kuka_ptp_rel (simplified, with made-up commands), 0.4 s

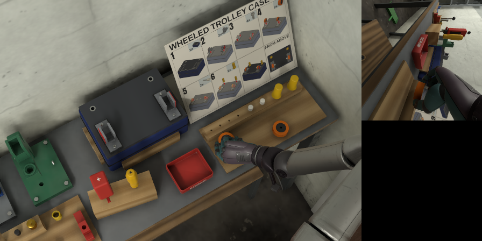R joints 50 72 34 116 -80 -31 -76, 516 36 813, 80 10 -59, -11 99 1, 28, tips 15 16 124, 15 75 125, 6 44 64, -10 41 57, -22 41 52. Torso joints 716. Base. Camera -82 262 2330, 42 -6 -91, -17 -99 -1

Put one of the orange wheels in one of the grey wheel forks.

PTP_REL {A1 -4.53, A2 -17.30, A3 7.05, A4 8.18, A5 27.99, A6 9.39, A7 9.16}
GRIP(13.4)
SET_middle({middle_x 0.6, middle_y 1.0, middle_z -0.7})
SET_ring({ring_x -0.5, ring_y 2.5, ring_z -1.5})
